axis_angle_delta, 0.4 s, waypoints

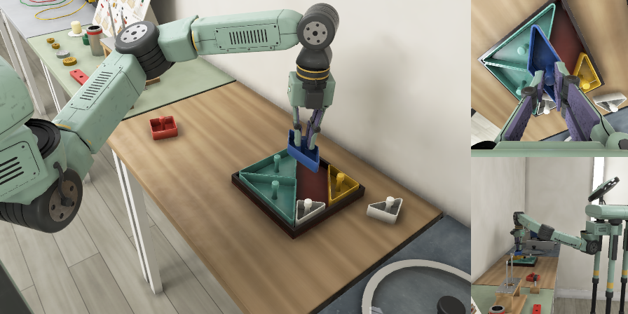R 715 -214 125, -1 0 -100, 68 -73 -1, 14. Base. Camera 79 -567 635, 59 52 -62, 65 -76 -1

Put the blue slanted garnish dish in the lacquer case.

position: 4.6 -0.5 -2.8; rotation: -0.08 -0.64 -0.76 0.9; gripper: 0.0
base: 0.0 0.0 0.0
